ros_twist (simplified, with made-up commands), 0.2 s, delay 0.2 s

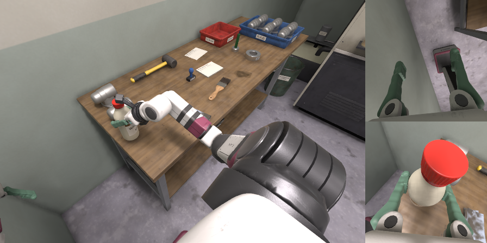R 572 -210 136, 78 25 -57, 31 -95 0, 70. L 563 212 67, 0 0 -100, 0 -100 0, 100. Camera 105 -56 626, 44 -46 -77, -72 -69 0

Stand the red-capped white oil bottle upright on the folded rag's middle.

right_twist: {linear: {x: 0.000, y: -0.001, z: 0.009}, angular: {x: 0.00, y: 0.00, z: 0.00}}
right_gripper: {position: 0.061}
left_twist: {linear: {x: 0.000, y: 0.000, z: 0.000}, angular: {x: 0.00, y: 0.00, z: 0.00}}
left_gripper: {position: 0.100}
